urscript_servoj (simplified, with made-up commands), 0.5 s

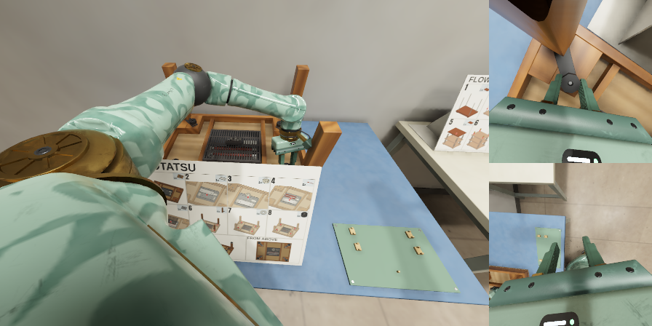R joints 121 62 -83 92 137 -129 106, 551 -392 356, 20 -4 -98, -49 -87 -6, 45. L joints 98 45 -104 84 127 -82 -59, 548 236 71, -12 -24 -96, -89 46 0, 32. Torso joints 218. Base. Head 48 50. Camera 173 57 546, 43 48 -77, 74 -67 0
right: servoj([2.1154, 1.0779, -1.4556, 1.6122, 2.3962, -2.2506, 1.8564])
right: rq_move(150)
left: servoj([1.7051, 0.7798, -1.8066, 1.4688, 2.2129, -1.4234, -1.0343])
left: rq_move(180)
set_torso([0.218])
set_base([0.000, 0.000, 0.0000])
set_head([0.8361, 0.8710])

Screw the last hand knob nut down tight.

right: servoj([2.1172, 1.0777, -1.4561, 1.6129, 2.3980, -2.2519, 1.8582])
left: servoj([1.6863, 0.6828, -1.7734, 1.3559, 2.2750, -1.6337, -1.5130])
left: rq_move(255)
set_base([0.000, 0.000, 0.0001])
